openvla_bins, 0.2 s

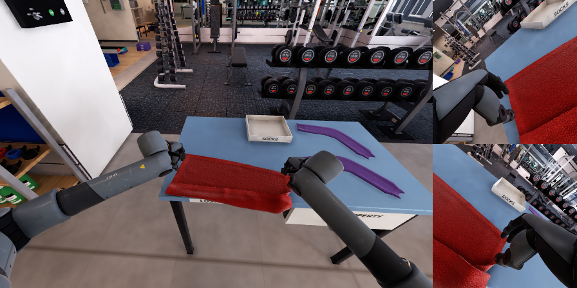R 282 133 660, -1 74 67, 17 -66 73, 36, tips 17 20 124, 26 73 125, 6 73 124, -15 73 121. L -160 79 716, 1 75 67, -13 66 -74, 37, tips 17 -20 123, 26 -74 125, 6 -73 124, -15 -73 121. Base. Camera 1403, 0 -75 -66

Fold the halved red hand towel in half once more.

133 114 140 126 137 136 97 128 128 128 128 128 128 128 128 128 128 128 128 136 106 154 125 134 133 98 128 128 128 128 128 128 128 128 128 128 128 128 128 128 128
